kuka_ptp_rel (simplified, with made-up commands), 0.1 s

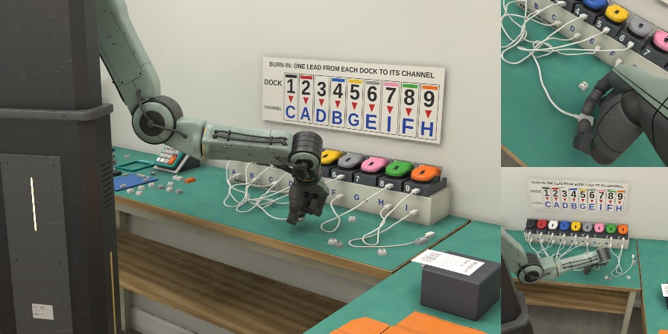R joints 86 18 68 39 -85 -69, 256 -463 17, 7 23 -97, 96 -27 0, 0, tips 22 42 128, 25 70 131, 8 53 77, -14 51 68. Torso joints 735. Base. Camera -1298 -672 552, 95 20 -24, 21 -98 0

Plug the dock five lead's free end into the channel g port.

PTP_REL {A1 -0.13, A2 1.73, A3 -2.77, A4 -0.11, A5 -1.48, A6 -3.49}
GRIP(0.0)
